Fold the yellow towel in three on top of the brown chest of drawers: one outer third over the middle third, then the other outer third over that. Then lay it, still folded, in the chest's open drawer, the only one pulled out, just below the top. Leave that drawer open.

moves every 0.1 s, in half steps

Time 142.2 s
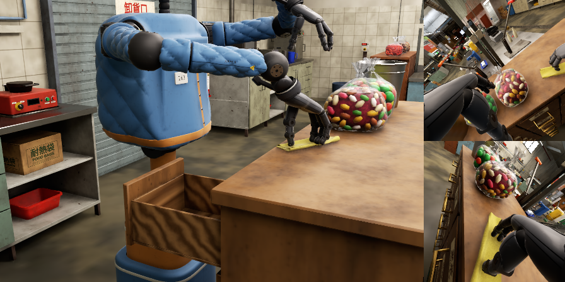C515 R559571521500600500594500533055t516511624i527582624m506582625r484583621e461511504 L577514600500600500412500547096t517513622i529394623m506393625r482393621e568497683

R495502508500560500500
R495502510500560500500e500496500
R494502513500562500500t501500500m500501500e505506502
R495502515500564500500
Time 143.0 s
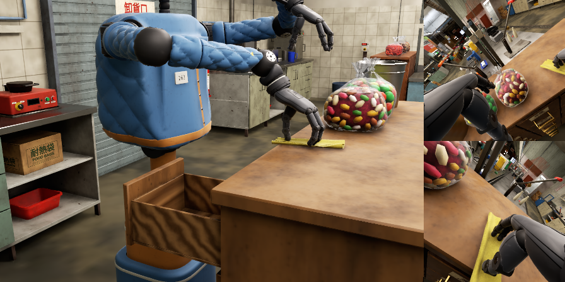C515 R559571525500600500584500446055t517511624i527582624m506583624r484583621e466510506 L577514600500600500412500547096t517513622i529394623m506393625r482393621e568497683

R496500508499530498500i500500501m500499501e524498513
hold
R497500503500504500500m500499500
R497502503
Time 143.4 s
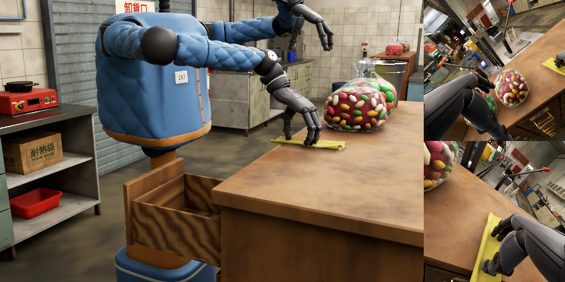C515 R558571526501600500576499435055t517511624i527582625m506583625r484583621e468509508 L577514600500600500412500548096t517513622i529394623m506393625r482393621e568497683

hold
Ri500500499
R493502505500498500500
R490504508501496502500
R490498508
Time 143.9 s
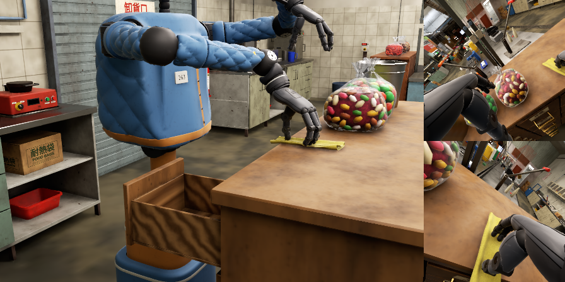C515 R558571526500600500577500436054t518511624i527582624m506582624r484583621e468509508 L577514600500600500412500547096t517513622i529394623m506393625r482393621e568497683

R494490507
R488478509498494494500t499500499
R477468513494486489500t499500500
R463468516488480483500
